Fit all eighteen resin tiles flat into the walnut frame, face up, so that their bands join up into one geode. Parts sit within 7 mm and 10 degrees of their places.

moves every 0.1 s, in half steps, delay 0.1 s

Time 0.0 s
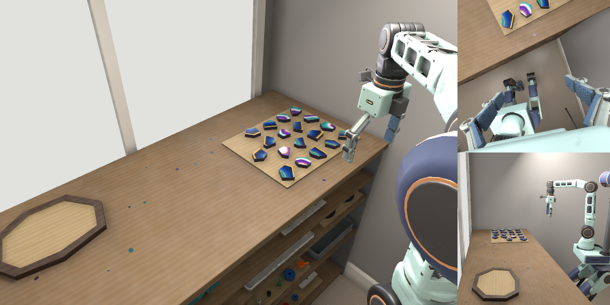C537 R588629420500600501585500552138e582560332

hold
R500498500
R500488500e500488500
R500478500e500476500
R500468500e500464500
R500458500e500460500
R500448500e500458500
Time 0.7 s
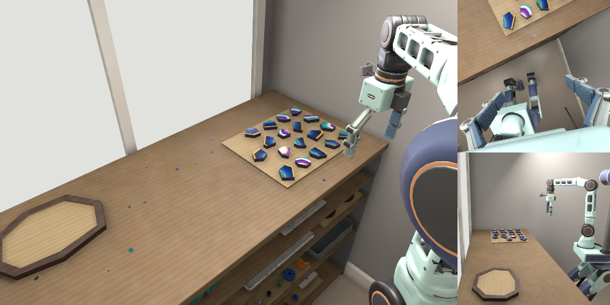C537 R588625420500600501585500552138e582556332

R500452500e500460500
R500458500e500460500
R500460500e500460500
R500460500e500460500
R500458500e500458500
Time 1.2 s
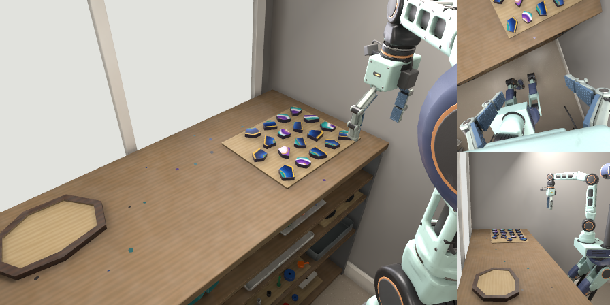C537 R588612420500600501585500552138e582545332

R500456500e500458500
R500460500e500458500
R500460500e500458500
R500460500e500458500
R500458500e500458500
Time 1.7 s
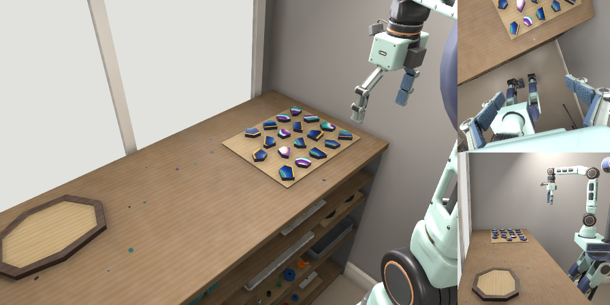C537 R588601420500600501585500552138e582533332

R500460500e500458500
R500460500e500458500
R500458500e500458500
R500458500e500458500
R500458500e500458500
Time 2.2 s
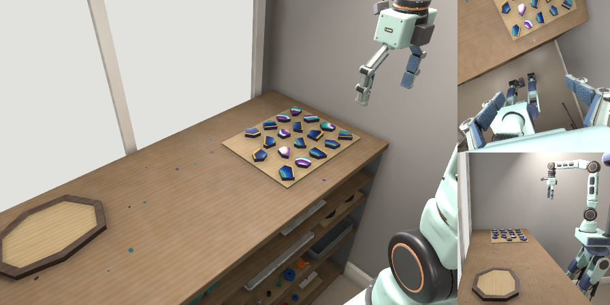C537 R588589420500600501585500552138e582522332

R500462500e500458500
R500470500e500458500
R500482500e500470500
hold
R500498500
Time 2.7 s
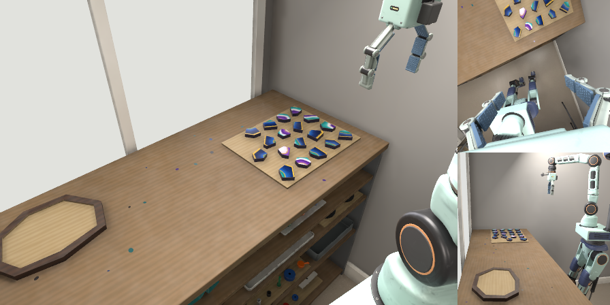C537 R588580420500600501585500552138e582511332

hold
hold
hold
hold
B501498502
B502494505
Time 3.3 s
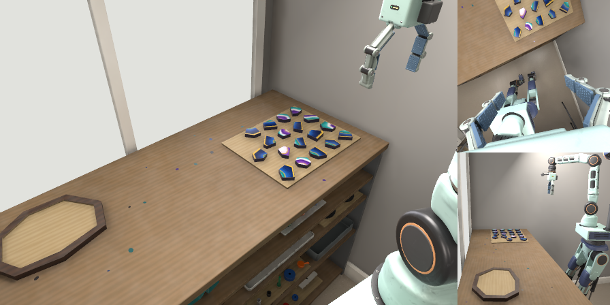C537 R588580420500600501585500552138e582511332

B504489509
B506484512
B508480516
B509476519
B510473521
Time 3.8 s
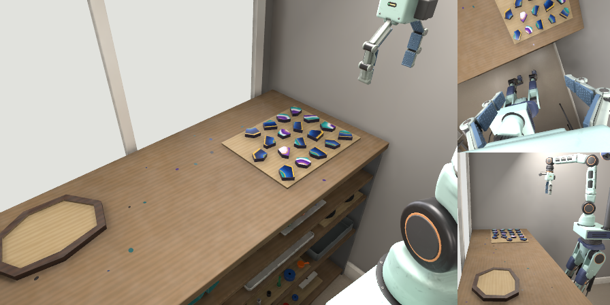C537 R588580427500600501583500556138e586511337

B512470524
B513467527
B514466528
B514464529
B515463530
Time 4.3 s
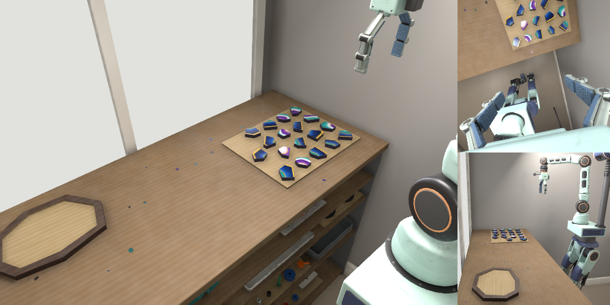C537 R589580442500600501577500564138e595511352

B515462530
B515463530
B514463530
B514465529
B513467527
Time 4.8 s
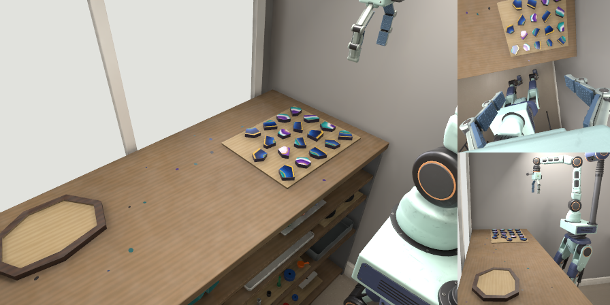C537 R588580459500600501569500572138e604511370

R500500500 B512469525
B511471523
B510475520
B509478518
B507482515
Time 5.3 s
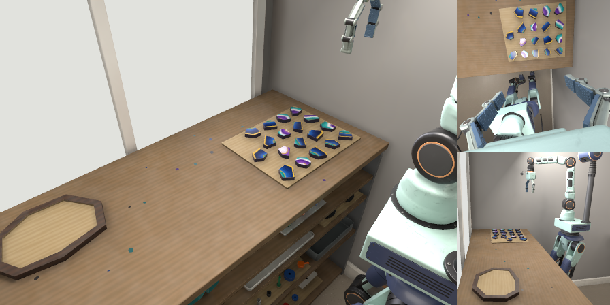C537 R586580472500600500563500578138e610511386

B505486511
B503491507
B502495503
hold
hold
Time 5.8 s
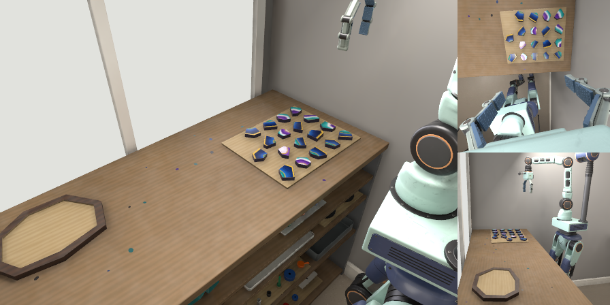C537 R585580477500600500561500580138e612511393

hold
hold
hold
R490516513500500500460
R478534526500502500460
R462558546500504500460
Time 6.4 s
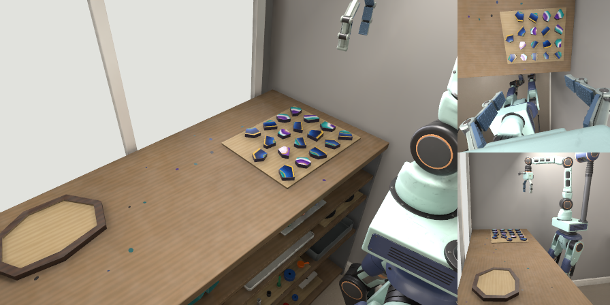C537 R584581478499600501561500580137e611511394

R449574562501504501460
R444586571503504503465
R441590574503506503500
R440590575504508504500
R440590575504508504500
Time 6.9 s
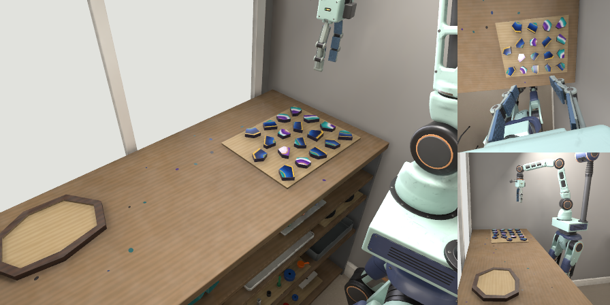C537 R571601494499600501564500577080e600515411

R441592574504508504500
R440592575504506504500
R441592577504506504500
R441590577506508503500
R440590575506508503500
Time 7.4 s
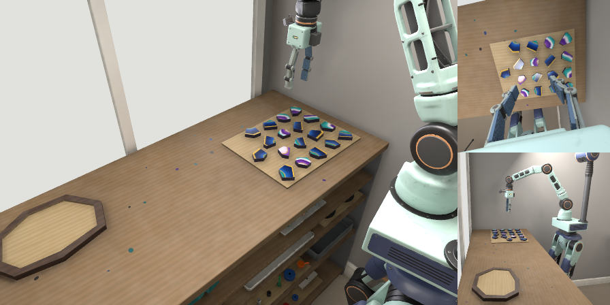C537 R555626514496600503569501572080e586528433

R438590574504508504500
R440592575504508504500
R440592578506506503500
R440592575506506503500
R444590571504506504500
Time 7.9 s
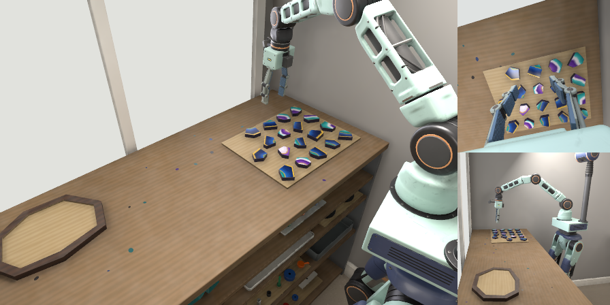C537 R539650534495600505574500567080e574552453

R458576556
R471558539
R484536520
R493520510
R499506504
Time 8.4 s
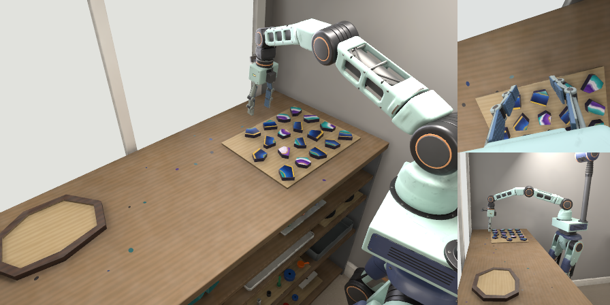C537 R529669546494600506576500565080e569578464

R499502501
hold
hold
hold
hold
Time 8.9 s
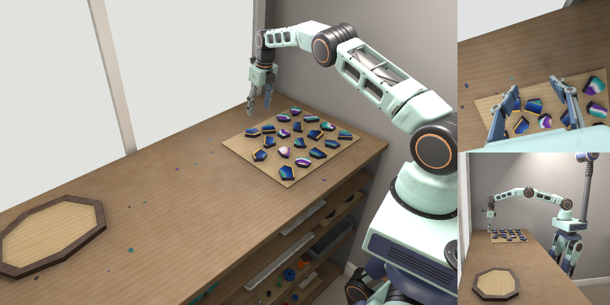C537 R529670547494600507576500565080e569578464

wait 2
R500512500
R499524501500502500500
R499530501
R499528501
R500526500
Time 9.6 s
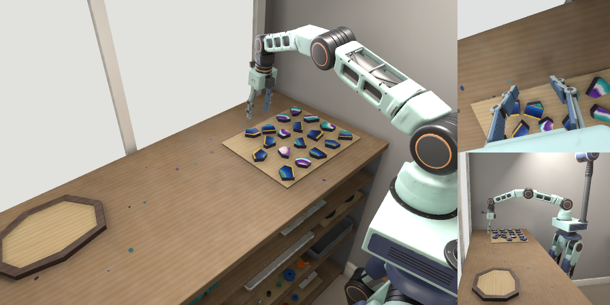C537 R529674547494600507576500565080e569581465

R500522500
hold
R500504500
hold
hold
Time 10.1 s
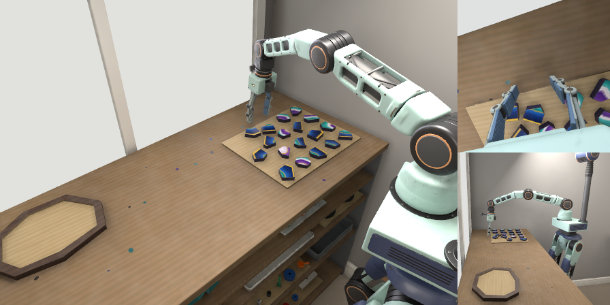C537 R529678547494600507576500565080e569583465

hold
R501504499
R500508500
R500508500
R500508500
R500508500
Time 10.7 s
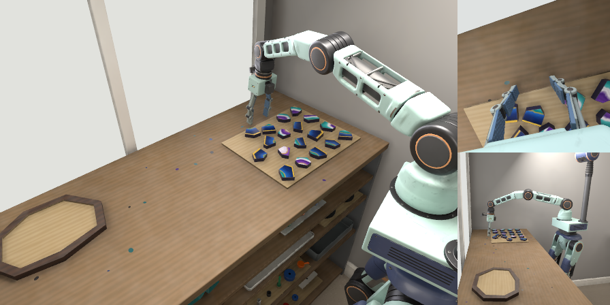C537 R529680547494600507576500565080e569584466

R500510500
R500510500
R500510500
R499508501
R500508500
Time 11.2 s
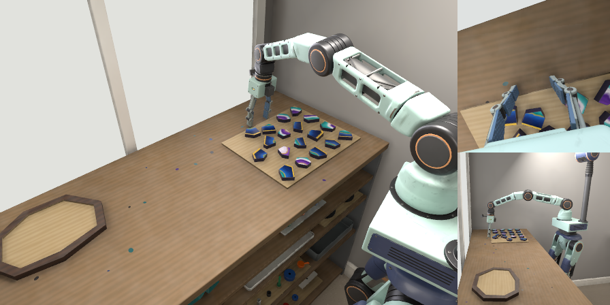C537 R529682547494600507576500565080e568585466

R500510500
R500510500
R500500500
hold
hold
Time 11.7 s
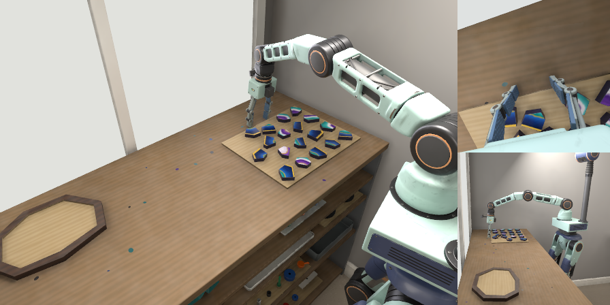C537 R529683547494600507576500565080e568586466

hold
hold
hold
R506498494
R511498488
R516498480
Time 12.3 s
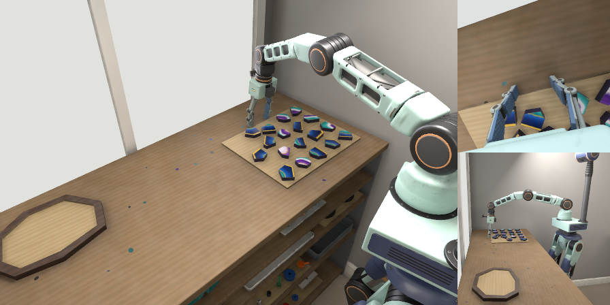C537 R530683546494600507576500565080e568585466

R522498474500500500500
R527500468
R526500470
R521500475
R515500481
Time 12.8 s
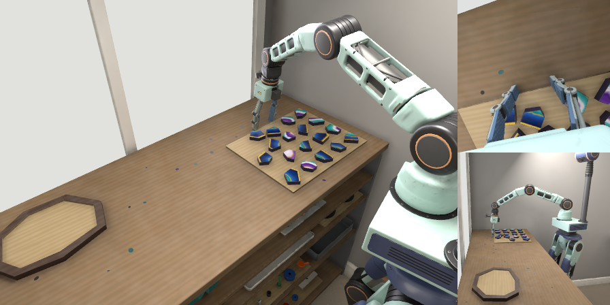C537 R535683540493599508576500565080e570573463

R507498493
R500496500
R499496501499500499500
hold
hold
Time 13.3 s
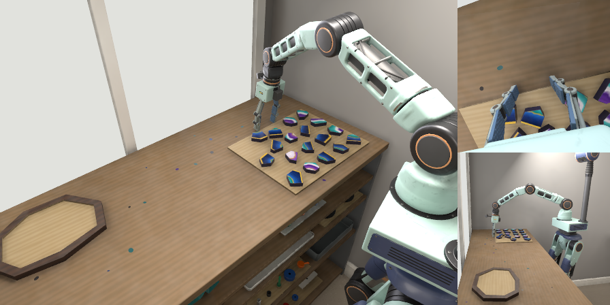C537 R536682539493600507576500565080e570571462

R499480501500500500468
R496458499
R481436482503494503500
R461432460504488504500
R435448438506486506500
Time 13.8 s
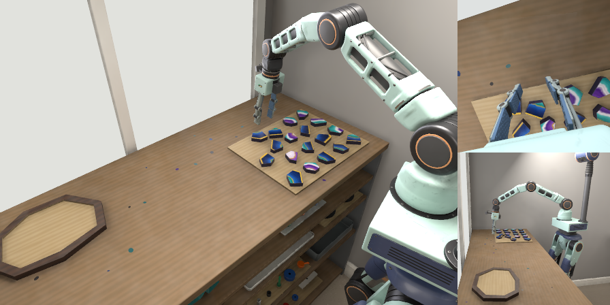C537 R533672537492599509574500567055e570565460

R417474424506484506500
R410492418507482507500
R411498416507480507500
R411500413506480508500
R409500416506478511500
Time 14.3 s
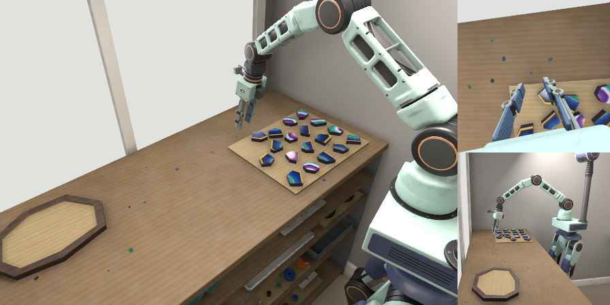C537 R511667516484598513562499579048e564552447

R410500418507478513500
R411502416506478511500
R410500415506476511500
R411502416505476513500
R413500417506476514500
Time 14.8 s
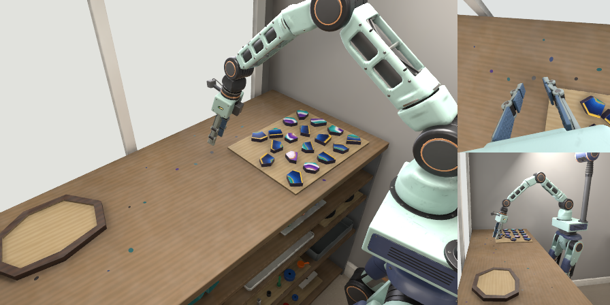C537 R486667492471594515544500590048e559547437

R413502417506474514500
R410500418503474514500
R411502419503476514500
R410502420502476516500
R412502419502476516500
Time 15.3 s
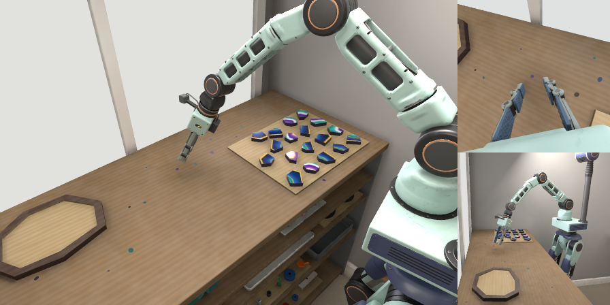C537 R462667470456589510522500597048e554548432

R410500418502476516500
R412500419500476514500
R412500419500476514500
R410502420500478514500
R410502418499478513500
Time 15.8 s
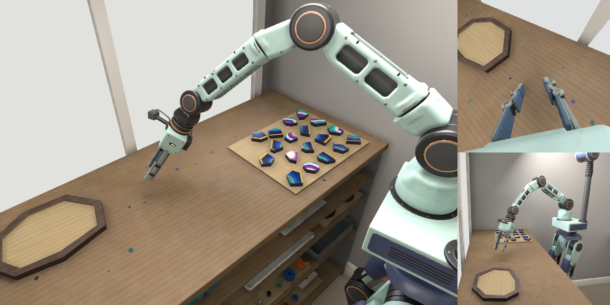C537 R438668448444583500500500600048e547556431

R410502418499480513500
R410502420499482513500
R409502419497482511500
R410504420497484511500
R416508426499486510500
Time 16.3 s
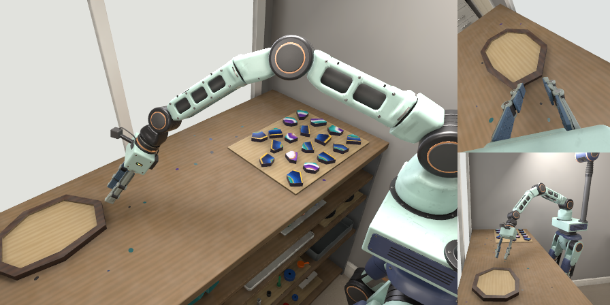C537 R413668426437577488482500598048e536571426

R433512440499490507500
R454518459
R475516479
R490512493
R497506500
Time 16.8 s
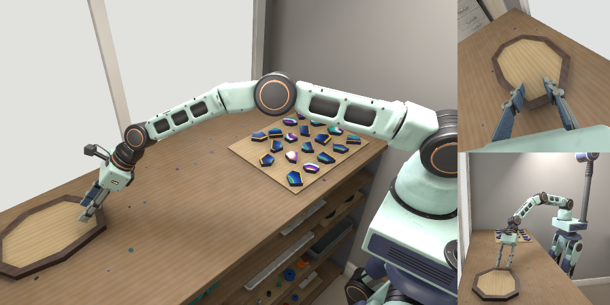C537 R400672414435574484476500597048e527587417

hold
hold
hold
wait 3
R501506499500498500500
R504512496
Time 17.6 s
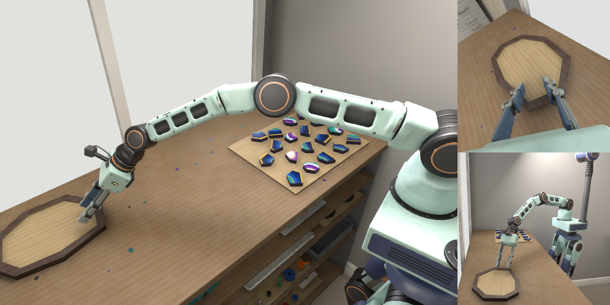C537 R400672414435574484476500597048e527588417

R504518496500498500500
R503518497
R500516500
R499510501
R499504499
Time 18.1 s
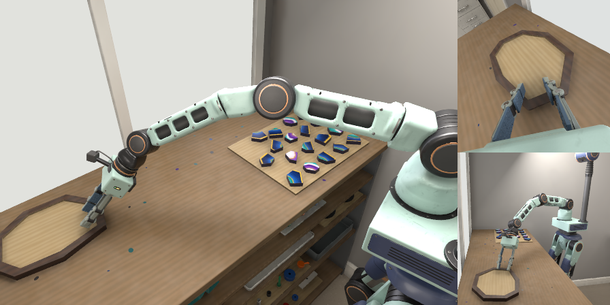C537 R401676413435574483475500597048e527590417

hold
hold
hold
R501502501
R501506501
R500510500
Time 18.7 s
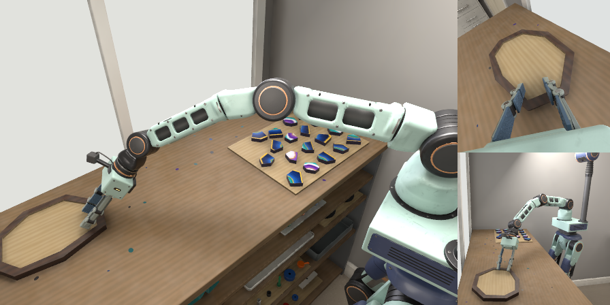C537 R401677413435574483475500597048e527591417

R499510499
R499510499
R500508500
R500500500
hold
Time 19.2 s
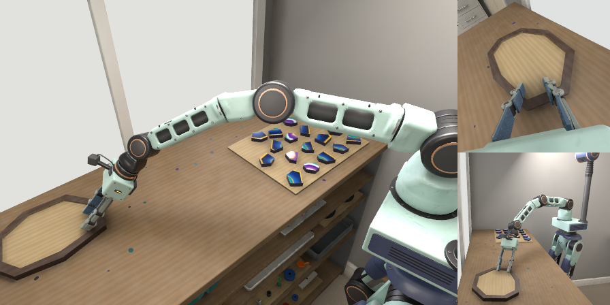C537 R401679413435574483475500597048e527593417

hold
hold
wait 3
R511498503
R524498506501500499500
R541498509501500496500
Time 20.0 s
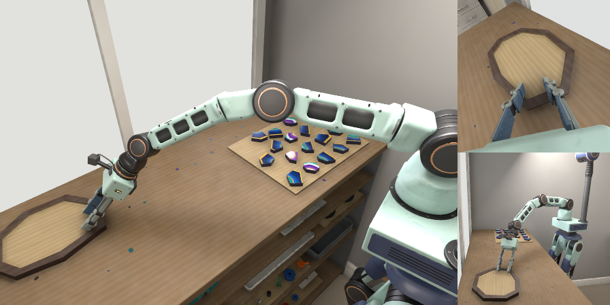C537 R401679413435574483475500597048e527591418

R555502511500498492500
R567502517501498490500
R580508520502500486500
R580508520502500486500
R578508519502500486500
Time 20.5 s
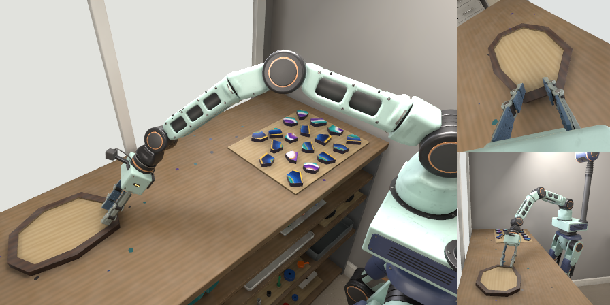C537 R416677417439578485476500597048e533576424

R580508520502498486500
R576498522504500487500
R576498519504500484500
R576500519504500484500
R574500521504500484500
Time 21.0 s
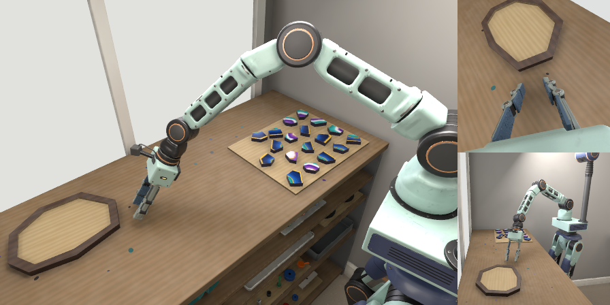C537 R436678422449585487475500597048e540563427

R574500521504500484500
R574500518502500483500
R576500519502500483500
R573498519505500483500
R576500519505500483500
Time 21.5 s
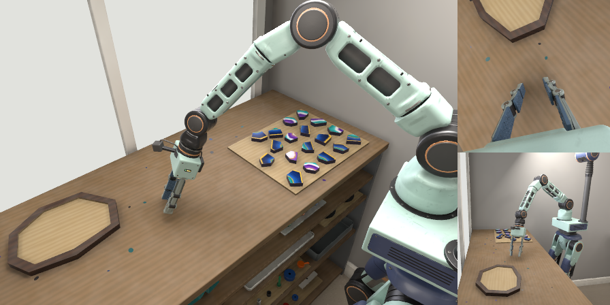C537 R457678427461592490476500597048e546553426

R574500518504500484500
R574502521502500483500
R574500518502498483500
R574500518504500484500
R573500519504500484500
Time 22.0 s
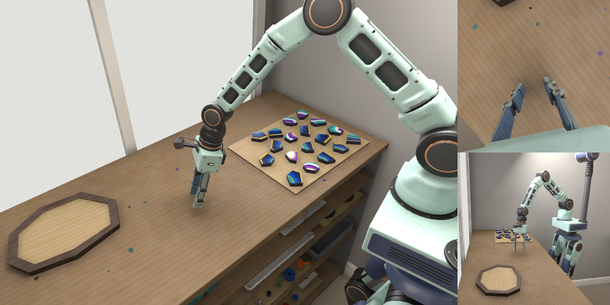C537 R477678433475597493475500597048e552545425

R573502519504500484500
R576502519504500484500
R574500518504500487500
R573500519504500487500
R573500519502500486500
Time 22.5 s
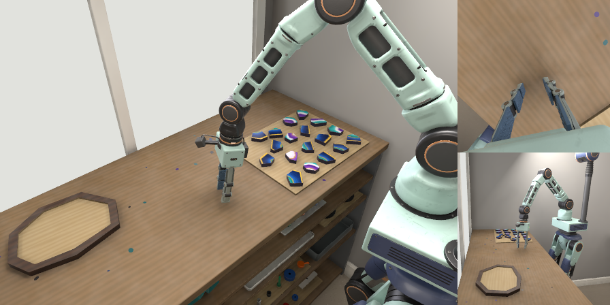C537 R497678438488599497475500597048e557539423

R573502519501500487500
R568502518503500489500
R561502514503500491500
R550500511501500493500
R536500509501500496500
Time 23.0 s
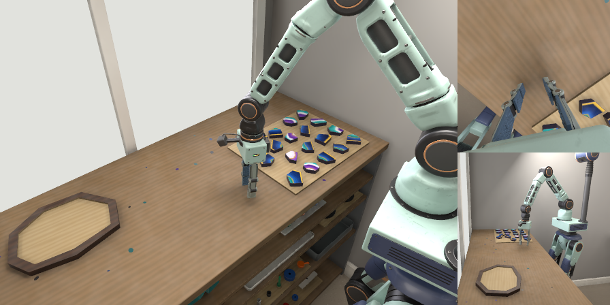C537 R516679443497600499476500597048e561535423

R520500505501500496500
R507498501
R496494499
hold
R497498500
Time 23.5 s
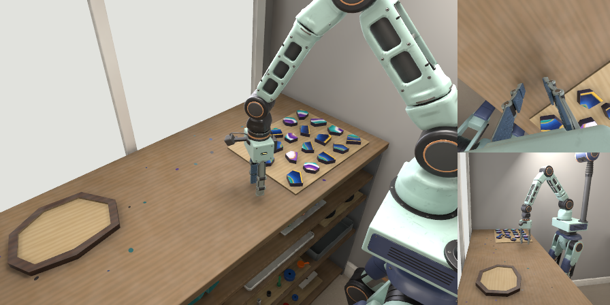C537 R520678444500600500476500597048e563534423

hold
hold
R496480499500500500490
R484462496500500503500
R450460486499500507500
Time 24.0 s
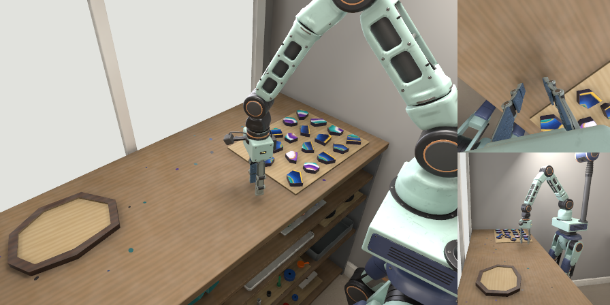C537 R520677444500600500476500597047e563533422

R414470477497498509500
R389484472497498511500
R382496471496500516500
R380502469495500517500
R380502469495500520500
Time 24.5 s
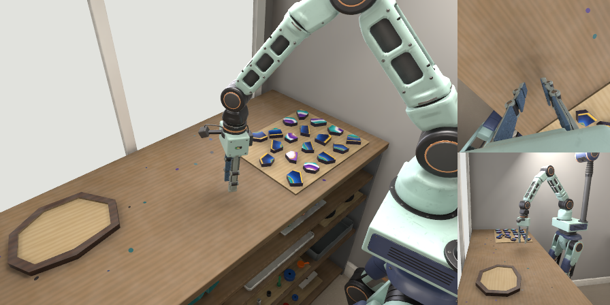C537 R497670438491600498475500597038e560535420

R377502467494498521500
R380500469495498523500
R380502469495498523500
R379502468495500523500
R378502469495500523500
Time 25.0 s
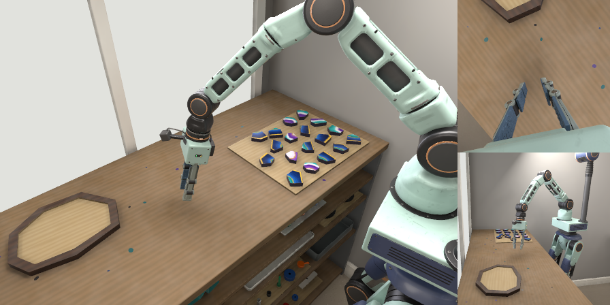C537 R465670429474596492474500596038e549546421

R379502471495500520500
R378502469495498520500
R378504469495498520500
R379506471496500518500
R383508469498500517500
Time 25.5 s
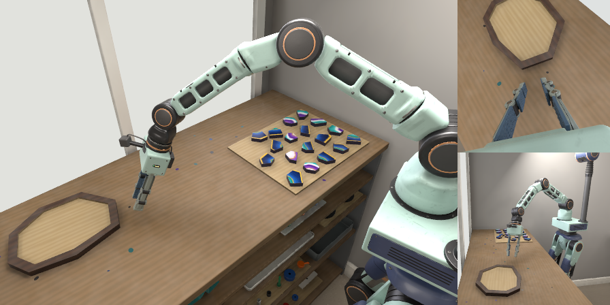C537 R432670420458590487472501596038e537563420

R407512476
R435516485499500507500
R462516494
R483514498
hold
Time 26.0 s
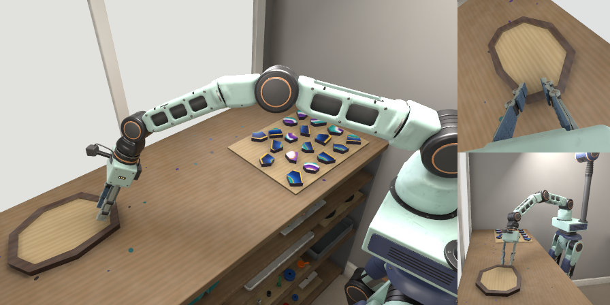C537 R411673415452586485472501596038e527584414

hold
hold
hold
hold
hold
R500506500500506500500
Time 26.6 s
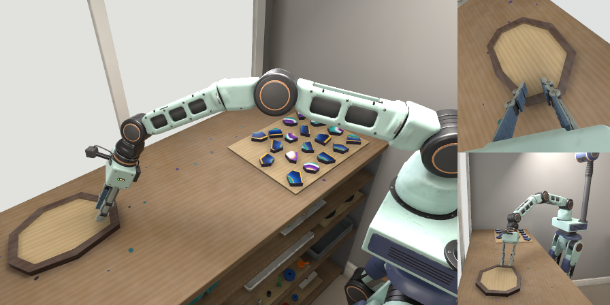C537 R410674415451586486472500596038e527585414

R499512499500510500500
R498514496500510500500
R499514499500506500500
R500514500
R500510500500502500500
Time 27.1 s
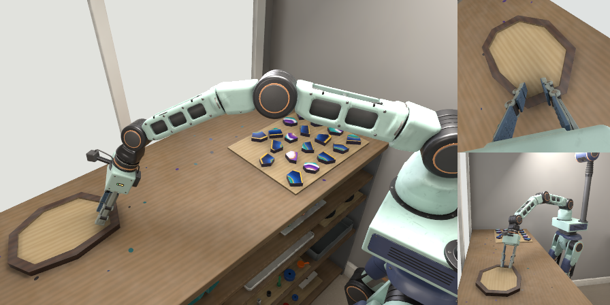C537 R410677414450586489478500598038e526585412

R500506500
hold
hold
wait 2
R500502500
R503504500
